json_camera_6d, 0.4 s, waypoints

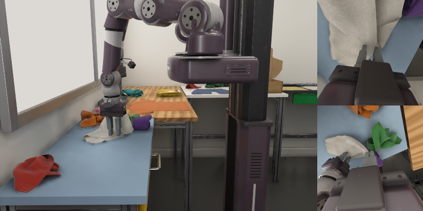R -187 -55 1224, 2 98 19, 35 -19 92, 2. L -180 109 1093, 3 97 25, 98 2 -21, 23. Base. Camera 1136, -1 -98 -19
{"right": {"position": [-0.187, -0.055, 1.224], "rotation": [-0.937, -0.047, 0.345, 0.348, -0.188, 0.919], "gripper": 0.002}, "left": {"position": [-0.180, 0.109, 1.093], "rotation": [0.207, -0.248, 0.946, 0.978, 0.020, -0.209], "gripper": 0.023}, "base": [0.000, 0.000, 0.000]}

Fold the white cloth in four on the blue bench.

{"right": {"position": [-0.187, -0.055, 1.223], "rotation": [-0.938, -0.047, 0.345, 0.347, -0.188, 0.919], "gripper": 0.003}, "left": {"position": [-0.179, 0.116, 1.095], "rotation": [0.207, -0.248, 0.946, 0.978, 0.021, -0.209], "gripper": 0.023}, "base": [0.000, 0.000, 0.000]}
